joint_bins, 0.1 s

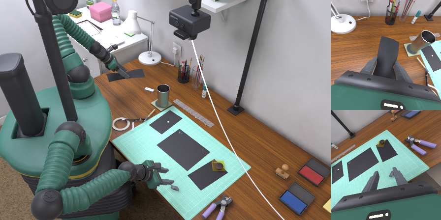R joints 102 81 69 144 50 -29 50, 436 -260 117, 65 29 -70, 27 -95 -15, 48. L joints 130 40 60 143 49 2 60, 283 481 152, 60 10 -80, 18 -98 1, 60. Torso joints 626. Base. Camera 301 -983 1223, 11 72 -69, 99 -14 2

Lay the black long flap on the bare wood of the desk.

119 139 131 128 119 104 145 110 118 121 100 124 135 149 110 139 127 128 128 128
